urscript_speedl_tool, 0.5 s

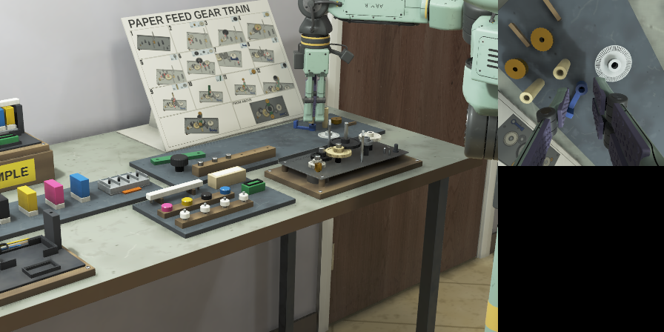R 148 517 1797, 0 100 -1, 6 -1 -100, 28. Base. Camera 570, 0 34 94, 100 -1 0

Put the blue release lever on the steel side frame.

speedl(in_tool([0.000, 0.000, 0.024, 0.00, 0.00, 0.00]), a=5)
rq_move(196)
set_base([0.000, 0.000, 0.000])
